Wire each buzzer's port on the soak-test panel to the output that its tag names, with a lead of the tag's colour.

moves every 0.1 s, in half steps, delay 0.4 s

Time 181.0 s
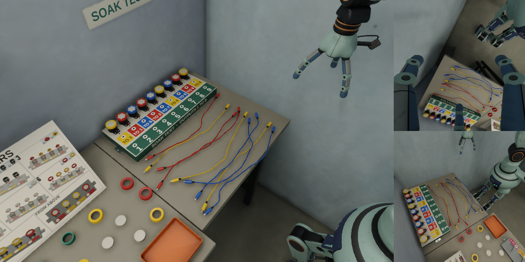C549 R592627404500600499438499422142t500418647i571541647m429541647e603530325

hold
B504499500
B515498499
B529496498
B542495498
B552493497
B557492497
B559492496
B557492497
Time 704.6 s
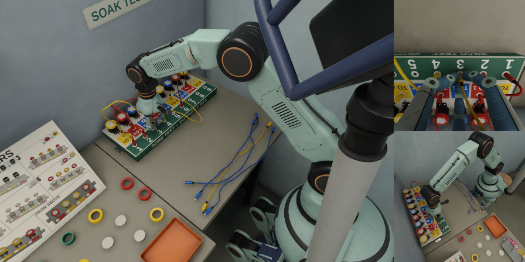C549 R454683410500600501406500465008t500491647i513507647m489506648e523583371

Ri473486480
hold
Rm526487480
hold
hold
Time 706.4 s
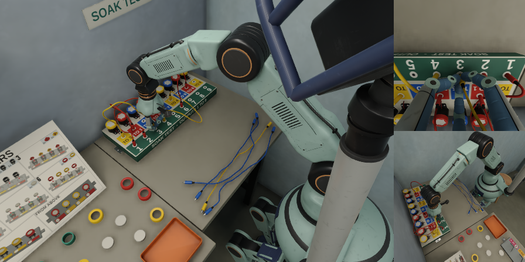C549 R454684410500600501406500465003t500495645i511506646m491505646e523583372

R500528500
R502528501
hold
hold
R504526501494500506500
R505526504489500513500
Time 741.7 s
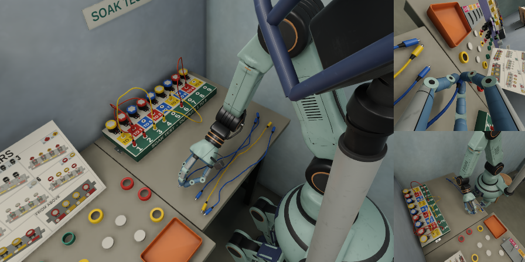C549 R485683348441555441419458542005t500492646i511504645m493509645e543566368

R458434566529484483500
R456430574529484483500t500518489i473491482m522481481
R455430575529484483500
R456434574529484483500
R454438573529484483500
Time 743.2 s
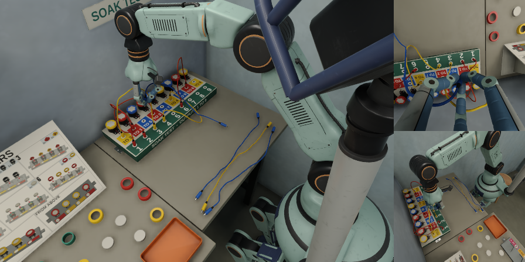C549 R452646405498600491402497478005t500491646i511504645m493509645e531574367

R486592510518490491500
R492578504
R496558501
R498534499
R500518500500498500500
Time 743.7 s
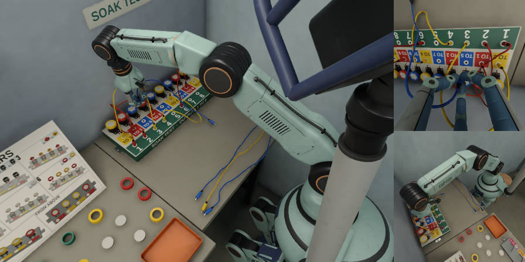C549 R443664420513598516407518467005t500492646i512504645m494509645e513595372

R500506500
hold
hold
hold
hold
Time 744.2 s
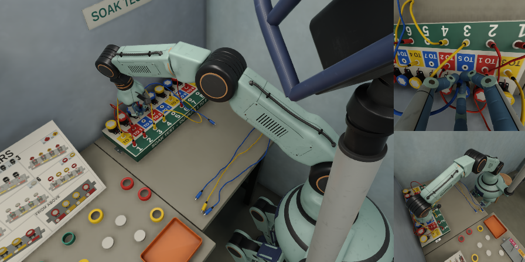C549 R442675420514597518408519465005t500492646i512503645m494509645e511598372

hold
R500506500
R500514500497500501500
R500524500
R499530502498500499500
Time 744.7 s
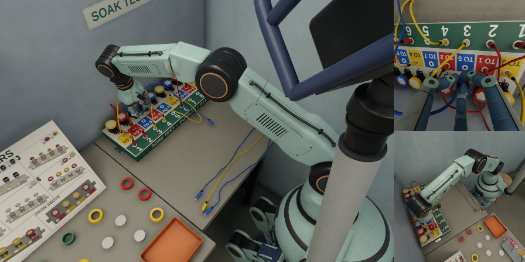C549 R442675420513597518408519465005t500492646i512503645m494509645e511598372

R499530502496500499500
R500524500
R500520500
R500518500
R500516500
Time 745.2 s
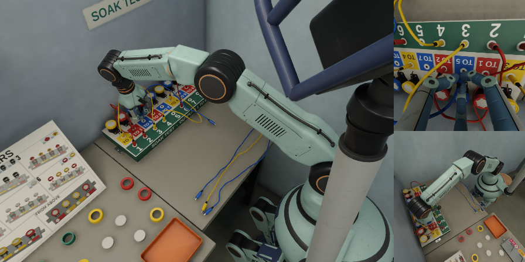C549 R442680420514598516408518465005t500492646i512503645m494509645e510600373

R500518500
R500522500
R502526501
R503526499
R500526500
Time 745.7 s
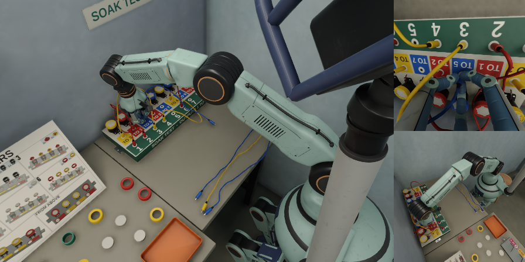C549 R442684420513598515408518465005t500492646i512503645m494509645e510602374

R500522500
hold
hold
hold
hold
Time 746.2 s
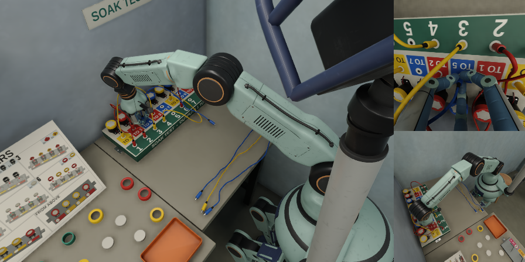C549 R442686420513598515408518465005t500491646i512502645m495509644e509603374

hold
R500512500
R500508500500500500500
R501502498
R501498498
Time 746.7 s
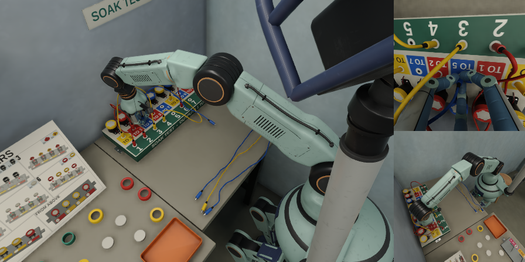C549 R442686420513598515408518465005t500491646i512502645m495509644e509603374

R498498499
hold
hold
Rt500504496i493498495m506494495
Rt500493499i506503500m494503500
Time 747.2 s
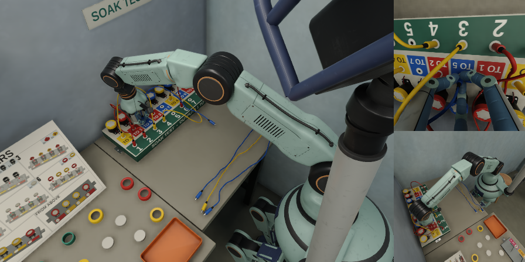C549 R442686420513598516408518465005t500491646i512502645m495509645e510602374

hold
R501498498t500493498i505504499m494503499
Rt500492498i505504499m494504499
Rt500489501i507504500m495504499
Rt500492502m495504499
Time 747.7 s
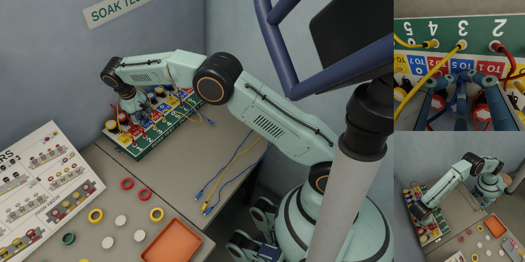C549 R442686420513598515408518465010t500488645i515503645m493510644e509602374

Ri504502501m494504499
Ri501501501m493504501
Rm490505503
Rm487506505
Rm487505505
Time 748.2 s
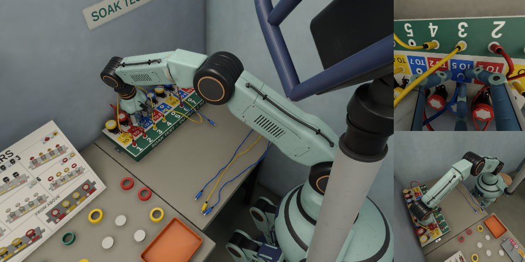C549 R442686420513598516408518465026t500475645i523508645m491511640e510602373

R499500504m486504505
R498490506494500504500m486504505
R498476506490500509500m486504505
R500456506485502512500m486504505
R502444505483502513500m487506504
R503452503485500512500i499501500m497501501
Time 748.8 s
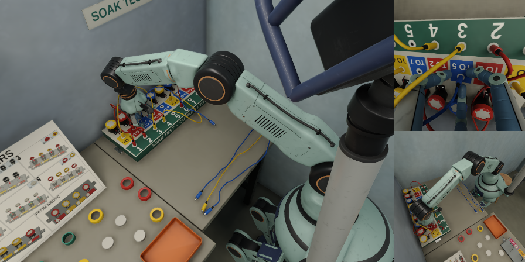C549 R442685419513598516408518465029t500474646i524509646m489513641e510601373

R502464501488500511500t500499501i498502501m502498501
R500482500492500506500i498503501m504496500
hold
Rm502498500
hold
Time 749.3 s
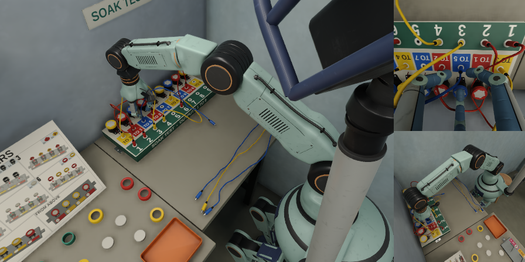C549 R442674420502600504407503464040t500475646i523509646m473518647e515595376

hold
Rm500499500
hold
hold
R500506500
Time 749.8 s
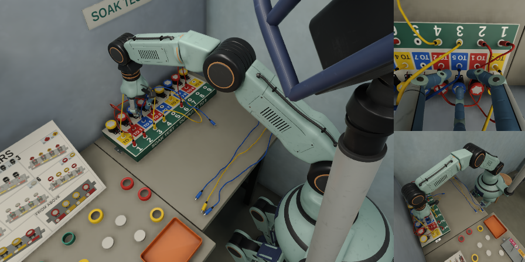C549 R441672420500600500407500464036t500474647i522512647m477514647e516594376

R499514497
R496512492
R494504485
R489500475
R486500466
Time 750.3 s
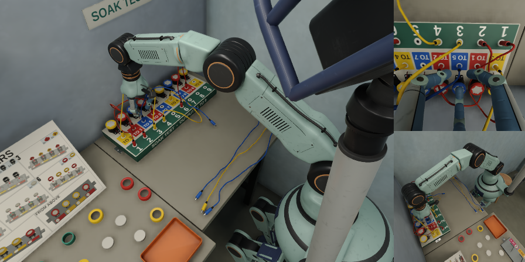C549 R441673420499600500407500464036t500474647i522512647m477513647e516595376

R483502458
R483500458
R483500458
R488500468
R493500483
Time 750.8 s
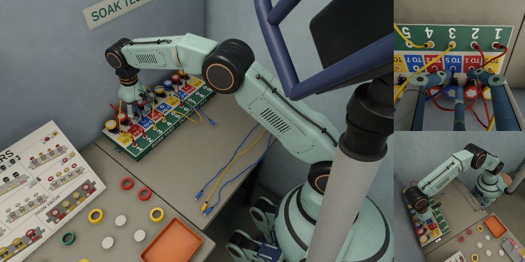C549 R439674415500600500407500464036t500474647i522512647m477513647e515594374

hold
hold
hold
Rt500511500i494497501m507497501
hold
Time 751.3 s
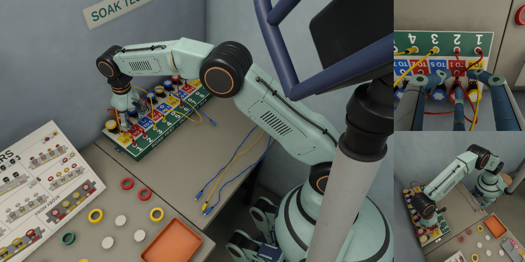C549 R436674406500600500407500464036t500474647i522512647m476513647e514593370

Ri493496500m507497500
Ri495497499m507497499
hold
Rm504498499
hold
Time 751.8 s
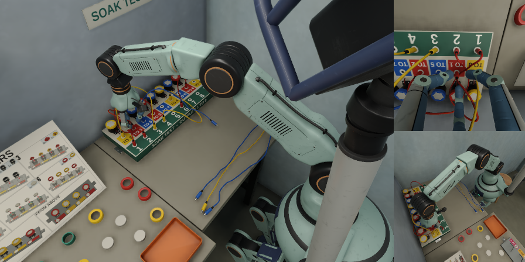C549 R435674406500600500407500464026t500481647i518511648m480511648e513593370

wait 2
R500498500
R500492500
R501488498
R501488498
R500488500
R500488500
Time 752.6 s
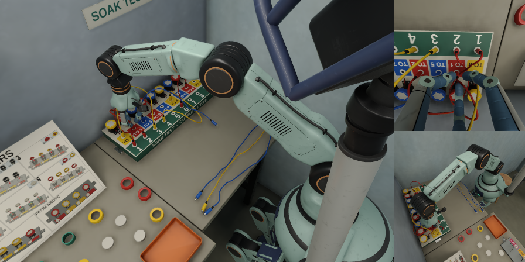C549 R435674406500600500407500464017t500485647i514508647m484508648e513593370

R500488500
R500488500
R500488500
R500488500
R500488500
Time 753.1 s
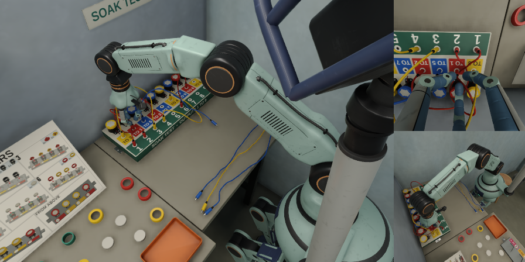C549 R436671406500600500407500464016t500485647i514508647m485508647e514593370

R500490500
R500490500
R500488500
R500488500
R500490500
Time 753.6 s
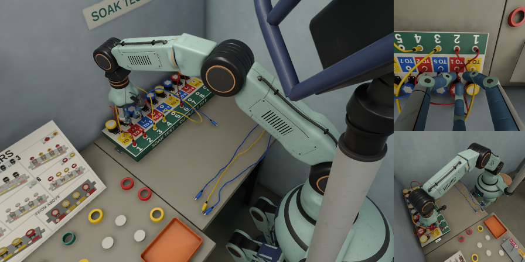C549 R436668406500600500407500464015t500485647i514508647m486508647e514592370

R500490500
R500488500
R500488500
R500490500
R500490500
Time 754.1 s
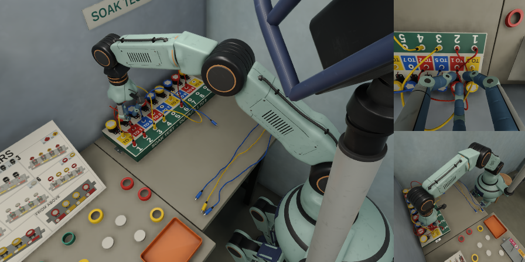C549 R436665406500600500407500464015t500485647i514508647m486508647e515591369

R500488500
R500488500
R500490500
R500490500
R500490500
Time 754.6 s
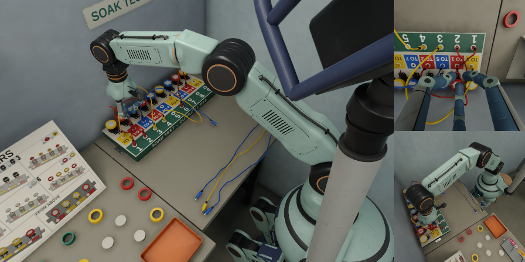C549 R435662406500600500407500464015t500485647i514508647m486508647e515591369

R500488500
R500488500
R500490500
R500490500
R500488500
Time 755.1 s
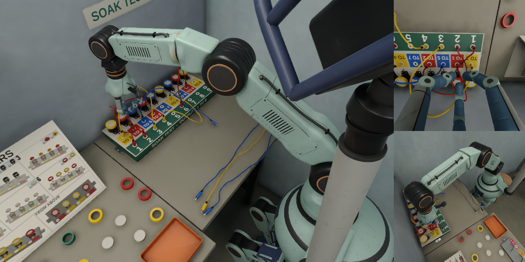C549 R435659406500600500407500464015t500485647i514508647m486508647e515591369

R500488500
R500490500
R500490500
R500490500
R500488500
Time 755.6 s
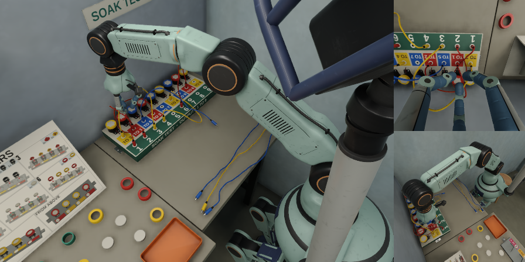C549 R435656406500600500407500464015t500485647i514508647m486508647e515591369

R500488500
R500488500
R500490500
R500490500
R500490500
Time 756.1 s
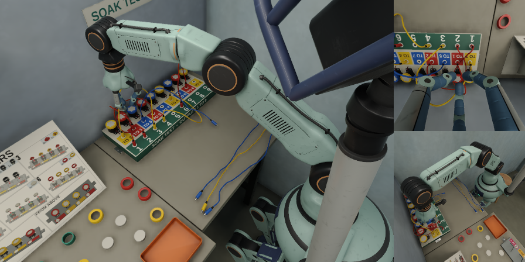C549 R435653406500600500407500464015t500485647i514508647m486508647e515591369

R500488500
R500488500
R500490500
R500490500
R500488500
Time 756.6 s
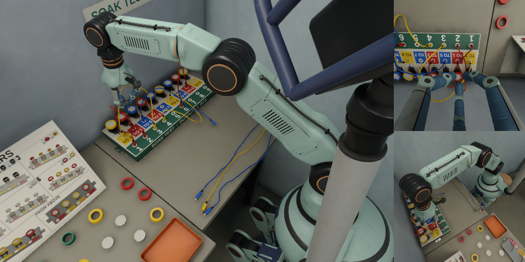C549 R435650406499600500407500464015t500485647i514508647m486508647e515591369

R500488500
R500490500
R500490500
R500488500
R500490500
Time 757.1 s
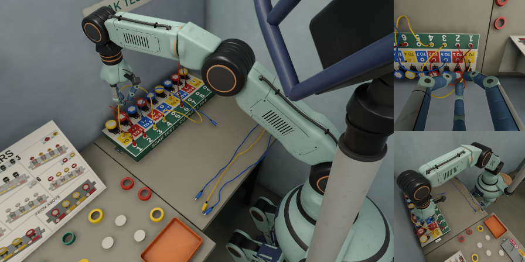C549 R435646406500600500407500464015t500485647i514508647m486508647e515591369

hold
hold
hold
R503494499t500488500i510506500m490506500
R508486496t500476500i520512500m480512500
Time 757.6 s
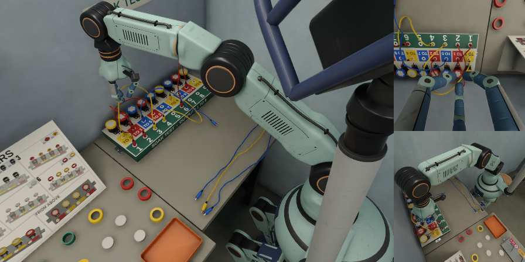C549 R435643406500600500407500464015t500485647i514508647m486508647e514592369

R513474494500494500500t500471500i529517500m471517500
R518464491498488499500t500471500i526515500m474515500
R523450489498482499500
R531442490501478498500t500490499
R554442491501476498500
R577450497500476500500
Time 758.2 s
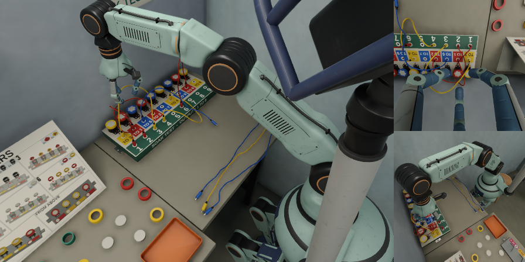C549 R437640405500600500407500462053t500464647i529517647m470517647e516590369

R596474510500476500500
R604502519498476499500
R606514524499476497500
R604516523501478498500
R606516524501478498500
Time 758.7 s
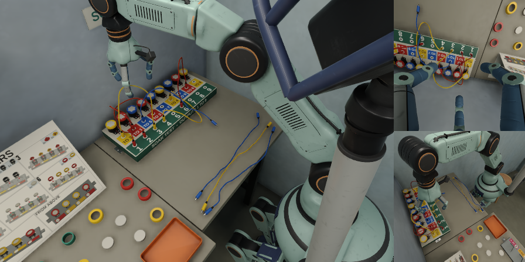C549 R449626403500600500417500444091t500446646i546527647m454527647e527576365

R607516522499476497500
R606520524499476497500
R600528522501476498500
R592542521501476498500
R585558518501476498500
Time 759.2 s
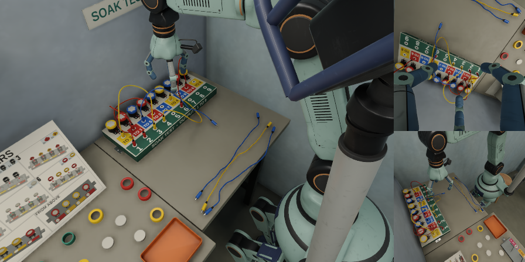C549 R478629409500600499431499428092t500446646i546527647m453527647e550561360

R565576514501478498500
R547594512501478498500
R523602506499476497500
R509608503499476497500
R496604507501478498500
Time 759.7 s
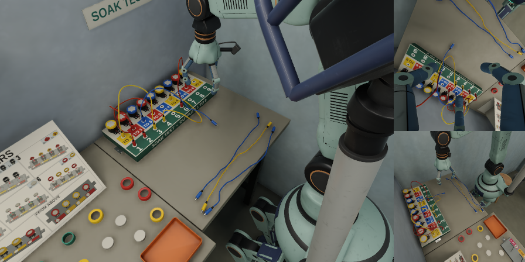C549 R504639414500600498449499414092t500446646i546527647m453527647e563555354

R486598510502478501500
R477578517502480501500
R471556524500484500500
R471532524
R479516518
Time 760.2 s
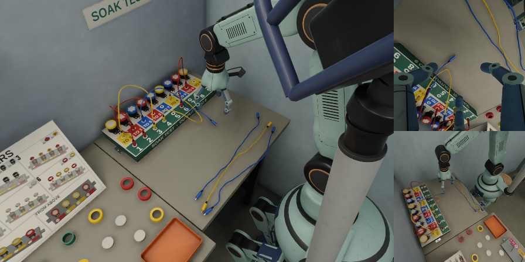C549 R511666416502600498469498405092t500446646i546527647m453527647e558558361

R491504508
hold
R500500500
hold
Rt500511501i491495500m509495500
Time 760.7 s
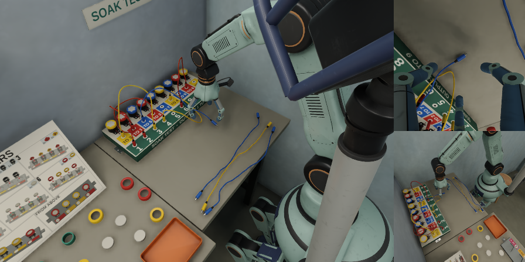C549 R504680422502600498481498402092t500446646i546527647m453527647e549565370

Rt500515501i490494501m511494500
Rt500515501i490494501
Rt500515500i491495500m510495500
Rt500515499i491494500m509495500
Ri491494500m509495500
Ri491495500m509495500
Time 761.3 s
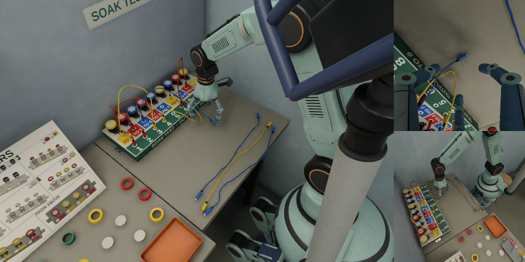C549 R504680422502600498480499402078t500454647i541524647m459524647e549565370

Ri491495499m507495500
hold
hold
hold
hold
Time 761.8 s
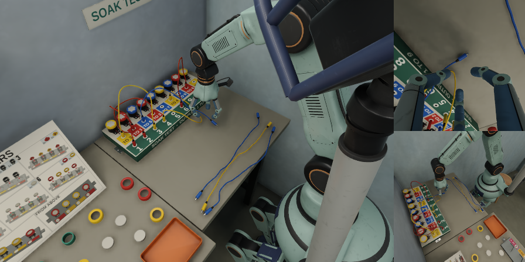C549 R504680422502600498480499402045t500473647i528516648m472516647e549565370

R506508500500498500500
R515518501500494500500
R522530503500492500500
R527540503500492500500
R523542501500494500500
